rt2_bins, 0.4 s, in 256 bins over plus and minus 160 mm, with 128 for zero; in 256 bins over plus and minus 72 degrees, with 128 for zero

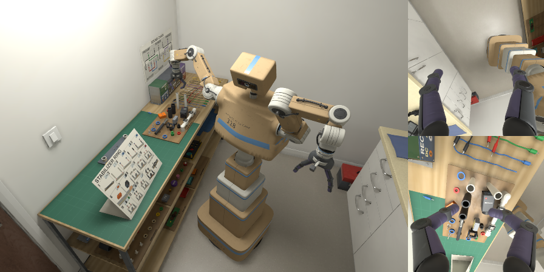R -89 -743 212, 1 1 -100, -60 80 1, 53, tips 0 -40 140, 0 29 131. L 222 454 385, 0 0 -100, 0 -100 0, 126, tips 0 75 146, 0 -74 147. Base. Camera 1005 568 1164, -56 -52 -65, -69 73 1

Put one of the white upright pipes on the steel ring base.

0 119 112 100 128 128 157 183 128 135 126 128 123 127 128 128 128 128 128 128 0 128 128 128 128 128 128 128 128 128
